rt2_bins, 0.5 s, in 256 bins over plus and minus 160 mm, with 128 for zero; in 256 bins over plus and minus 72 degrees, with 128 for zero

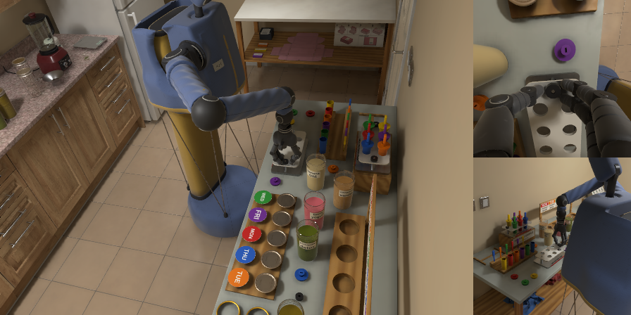R 583 -212 87, -1 0 -100, -99 -12 1, 30, tips 0 -27 177, 15 25 178, -15 26 178. Base. Camera 1220 -1433 1397, -44 59 -68, 85 51 -11

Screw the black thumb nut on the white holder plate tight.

0 127 130 128 129 128 222 205 128 128 128 128 128 128 128 128 128 128 128 128
